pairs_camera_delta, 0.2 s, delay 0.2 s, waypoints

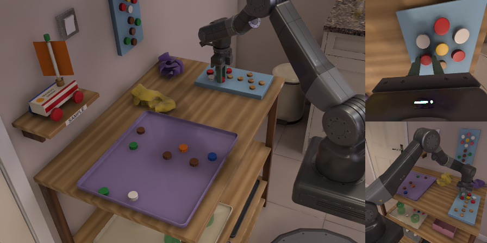R 166 -186 1652, 6 79 61, 49 -55 67, 29. Base. Camera 1750, -6 -79 -61

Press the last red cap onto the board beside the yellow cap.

position x=-1 y=+1 z=+1 rotation rx=+0.2 ry=-0.4 rz=-0.4 grip=+15 | base forward=+0 left=+0 turn_left=+0.0
